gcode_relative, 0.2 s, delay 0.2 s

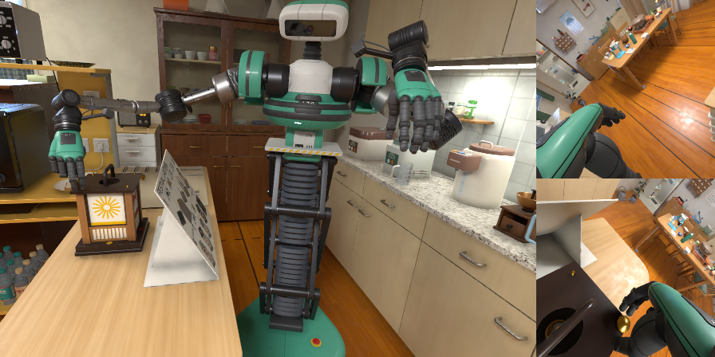R 409 -622 1066, -11 -10 -99, 83 53 -14, 36, tips 15 21 125, 24 72 125, 6 72 125, -10 40 66, -21 40 59. L 535 167 1268, 0 0 -100, -100 0 0, 96, tips 15 12 123, 21 -106 124, 4 -106 125, -13 -107 122, -28 -104 102. Base. Camera 1145 -35 1367, -95 -8 -32, -10 99 6

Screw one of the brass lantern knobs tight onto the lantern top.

T1 G91 G1 X0.0 Y0.4 Z0.3 A-0.3 B0.1 C6.1 S34.4
T1 M100 (thumb) 0.2 2.2 0.0
T1 M100 (middle) 0.0 -1.3 0.0
